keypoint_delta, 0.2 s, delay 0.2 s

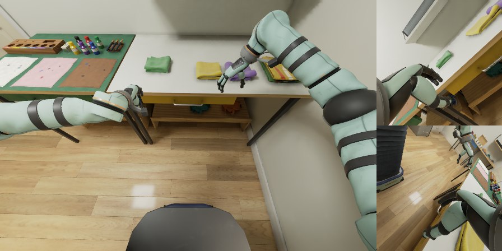R 179 353 407, 22 98 0, -97 22 -6, 68, tips 13 -1 104, 18 79 105, 4 80 105. L -199 382 367, -1 94 34, 5 34 -94, 40, tips 12 -13 104, 18 -65 105, 3 -66 105. Base. Head 0 41. Camera 1225, 0 84 54, 100 0 0

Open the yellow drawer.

R500500500504499500495501499t500500500i500500501 L547541480499492548503464544t500500500i499500500m500500500 B500500500 E500500
